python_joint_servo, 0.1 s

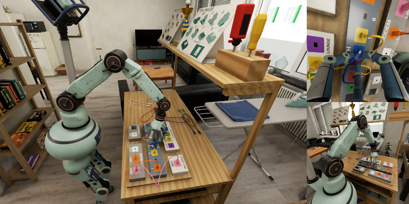R joints 12 42 94 -16 51 -162, 469 -160 910, -22 -18 -96, -93 34 15, 26, tips 0 -21 147, 18 10 147, -18 10 147. Torso joints 316. Base. Camera 351 -819 1580, 14 85 -50, 99 -16 0
arm.servo_j([0.210, 0.732, 1.647, -0.276, 0.884, -2.827])
arm.gripper.move(0.026)
arm.move_thumb(0.000, -0.021, 0.147)
arm.move_index(0.018, 0.010, 0.147)
arm.move_middle(-0.018, 0.010, 0.147)
torso.move(0.316)
base.move(0.000, 0.000, 0.000)

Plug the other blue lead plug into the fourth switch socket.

arm.servo_j([0.210, 0.752, 1.649, -0.288, 0.862, -2.826])
arm.move_index(0.018, 0.011, 0.147)
